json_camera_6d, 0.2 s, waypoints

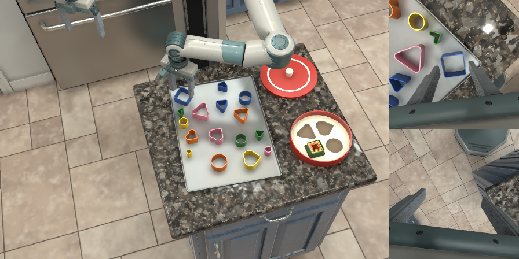R -408 -371 1739, 6 53 84, 94 25 -22, 128. L -46 -148 1785, 6 53 85, -88 -38 30, 66. Base. Camera 1481, -6 -53 -84
{"right": {"position": [-0.408, -0.371, 1.739], "rotation": [0.332, -0.808, 0.486, 0.942, 0.251, -0.224], "gripper": 0.128}, "left": {"position": [-0.046, -0.148, 1.785], "rotation": [-0.478, 0.758, -0.444, -0.876, -0.380, 0.296], "gripper": 0.066}, "base": [0.000, 0.000, 0.000]}

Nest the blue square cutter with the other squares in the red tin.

{"right": {"position": [-0.407, -0.371, 1.739], "rotation": [0.332, -0.808, 0.487, 0.941, 0.252, -0.224], "gripper": 0.128}, "left": {"position": [-0.044, -0.143, 1.793], "rotation": [-0.482, 0.757, -0.442, -0.875, -0.383, 0.297], "gripper": 0.066}, "base": [0.000, 0.000, 0.000]}
